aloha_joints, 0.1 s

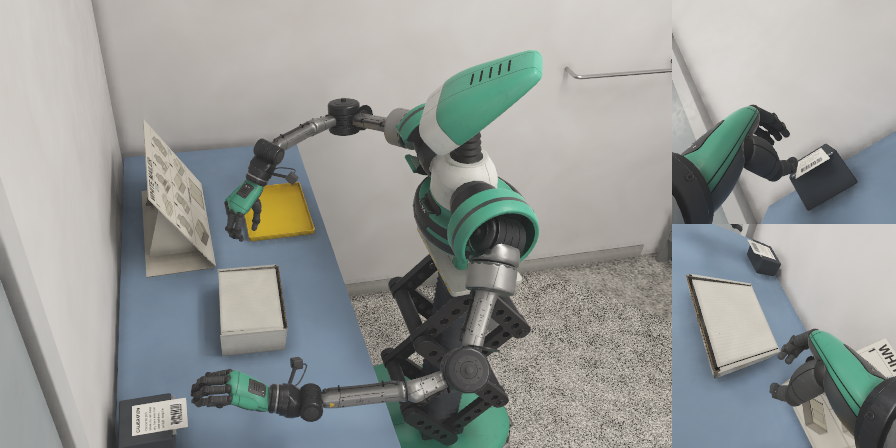R joints 74 56 -68 103 74 -60 10, 539 -163 1014, 1 0 -100, 81 59 1, 40, tips 15 19 124, 23 73 125, 6 74 125, -10 40 66, -21 39 60. L joints 31 44 -30 73 36 15 14, 689 331 986, 86 -18 -47, -46 10 -88, 35, tips 16 -22 124, 21 -71 125, 4 -74 125, -13 -72 122, -27 -74 109. Torso joints 302. Base. Camera 659 1248 2150, -20 -76 -62, -97 23 3
[0.540, 0.776, -0.526, 1.281, 0.635, 0.265, 0.251, 0.37, 0.016, -0.022, 0.124, 0.021, -0.071, 0.125, 0.004, -0.074, 0.125, -0.013, -0.072, 0.122, -0.027, -0.074, 0.109, 1.296, 0.972, -1.195, 1.799, 1.298, -1.051, 0.166, 0.41, 0.015, 0.019, 0.124, 0.023, 0.073, 0.125, 0.006, 0.074, 0.125, -0.010, 0.040, 0.066, -0.021, 0.039, 0.060, 0.302, 0.000, 0.000, 0.000]

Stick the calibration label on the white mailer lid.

[0.564, 0.707, -0.593, 1.145, 0.596, 0.373, 0.261, 0.34, 0.015, -0.028, 0.123, 0.021, -0.067, 0.125, 0.004, -0.071, 0.125, -0.013, -0.071, 0.122, -0.027, -0.073, 0.109, 1.296, 0.971, -1.195, 1.799, 1.298, -1.052, 0.166, 0.41, 0.015, 0.019, 0.124, 0.023, 0.074, 0.126, 0.006, 0.075, 0.125, -0.010, 0.040, 0.066, -0.021, 0.039, 0.060, 0.302, 0.000, 0.000, 0.000]
